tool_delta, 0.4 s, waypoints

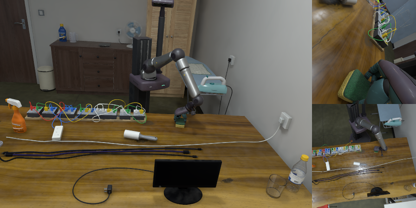R 235 875 1533, 3 98 21, -99 0 13, 34, tips 15 5 125, 15 64 126, 6 44 68, -10 40 61, -21 40 55. Base. Camera 1647, 3 43 90, 100 -7 0

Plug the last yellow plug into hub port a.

R501493490497500487485t500507500i500495499m500500499r500501497l500501498 B500499500
